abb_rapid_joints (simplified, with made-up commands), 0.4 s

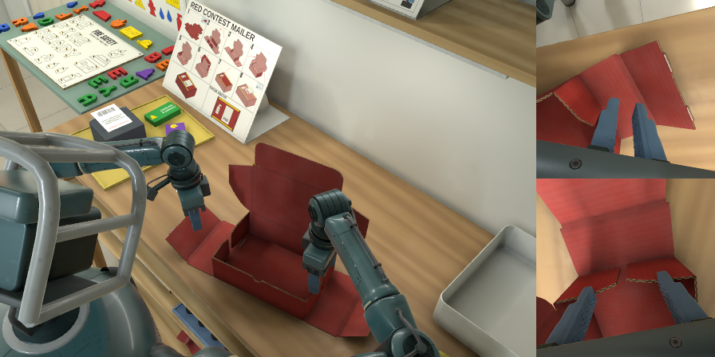R joints 71 35 -72 92 74 -97 -39, 499 -163 83, 2 0 -100, -100 -4 -2, 70. L joints 75 39 -75 99 82 -93 19, 466 146 101, -1 -9 -100, 64 77 -8, 17. Torso joints 339. Base. Camera -129 -414 997, 62 38 -69, 52 -85 0
T_ROB_R: MoveAbsJ [71.2,35.0,-71.6,91.9,73.9,-97.0,-38.8], v10, fine, tool0;
T_ROB_R: g_MoveTo 70.3;
T_ROB_L: MoveAbsJ [74.8,38.8,-74.9,99.5,82.4,-92.9,19.1], v10, fine, tool0;
T_ROB_L: g_MoveTo 17.2;
Set_torso [339.1];
Set_base [0.0,0.0,0.0];

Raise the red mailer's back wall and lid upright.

T_ROB_R: MoveAbsJ [71.4,34.9,-73.6,90.8,74.4,-95.5,-39.1], v20, fine, tool0;
T_ROB_R: g_MoveTo 71.3;
T_ROB_L: MoveAbsJ [72.1,48.2,-73.4,98.6,84.5,-88.7,36.8], v200, fine, tool0;
T_ROB_L: g_MoveTo 16.2;
Set_base [-0.1,-0.1,0.0];
